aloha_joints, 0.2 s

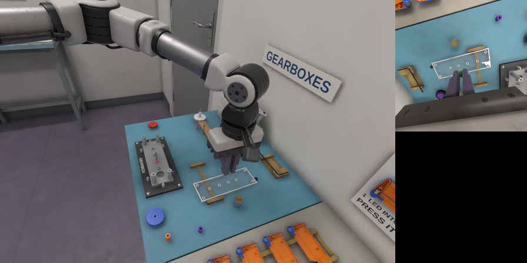R joints 8 90 99 90 90 80 33, 579 -443 63, 0 -1 -100, -75 66 -1, 9. Torso joints 651. Base. Camera 241 -512 444, 70 33 -63, 47 -88 5
[0.140, 1.567, 1.734, 1.567, 1.579, 1.400, 0.583, 0.08, 0.651, 0.000, 0.000, 0.000]

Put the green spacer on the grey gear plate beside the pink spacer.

[0.001, 1.593, 1.738, 1.774, 1.580, 1.400, 0.518, 0.07, 0.651, 0.000, 0.000, 0.000]
